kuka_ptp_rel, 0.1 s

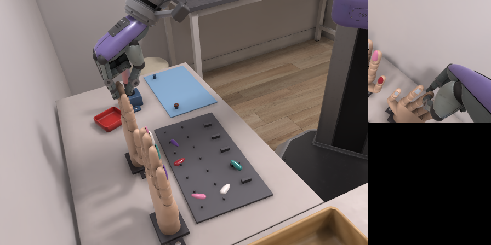R joints 27 95 197 -3 -54 7, 765 -364 999, 7 -2 -100, 84 -54 7, 0, tips 15 39 119, 16 64 122, 8 32 70, -8 28 64, -17 31 57. Torso joints 630. Base. Camera 1126 35 1312, -64 -47 -61, -52 85 -11

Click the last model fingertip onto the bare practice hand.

PTP_REL {A1 -0.49, A2 0.03, A3 0.7, A4 -2.37, A5 -0.51, A6 2.93}
SET_thumb({thumb_x 0.0, thumb_y -3.7, thumb_z 2.1})
SET_index({index_x -1.0, index_y 7.0, index_z 1.0})
SET_middle({middle_x -1.0, middle_y 4.1, middle_z 16.4})
SET_ring({ring_x -0.5, ring_y 2.9, ring_z 13.9})
SET_little({little_x -1.0, little_y 1.8, little_z 12.6})
